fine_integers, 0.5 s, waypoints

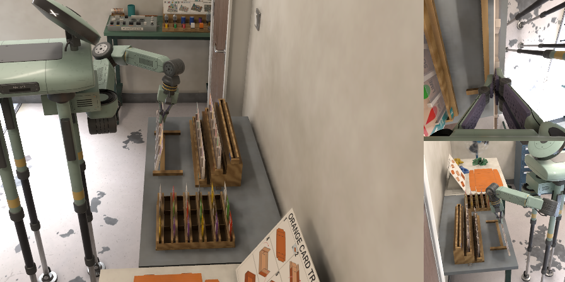R 483 93 146, -21 4 -98, -96 17 21, 1. Base. Camera 222 -1566 1108, 24 81 -54, 97 -26 4
48303,9255,14601,19276,-22933,-2417,104,0,0,0

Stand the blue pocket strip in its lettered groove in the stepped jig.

61804,5015,28296,19949,-23707,-656,0,-2,-3,0
